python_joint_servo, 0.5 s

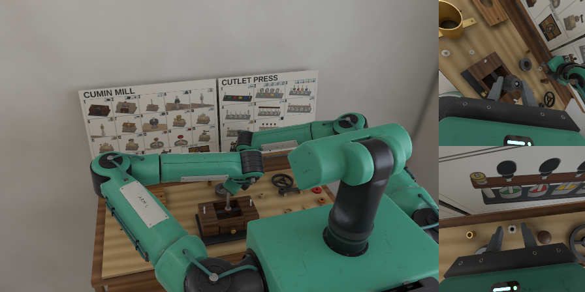R joints 98 11 -118 69 -97 55 65, 780 -41 70, 42 0 -91, 0 -100 0, 40. L joints 99 28 -94 124 -119 96 139, 538 73 204, 58 11 -80, 59 -74 32, 39. Torso joints 648. Camera -290 343 932, 80 -23 -55, -27 -96 0
right.servo_j([1.710, 0.187, -2.067, 1.209, -1.688, 0.956, 1.132])
right.gripper.move(0.040)
left.servo_j([1.722, 0.482, -1.648, 2.167, -2.076, 1.681, 2.433])
left.gripper.move(0.039)
torso.move(0.648)

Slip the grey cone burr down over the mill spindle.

right.servo_j([1.714, 0.188, -2.065, 1.211, -1.685, 0.959, 1.130])
left.servo_j([1.675, 0.475, -1.703, 2.166, -2.151, 1.652, 2.463])
left.gripper.move(0.000)
torso.move(0.645)
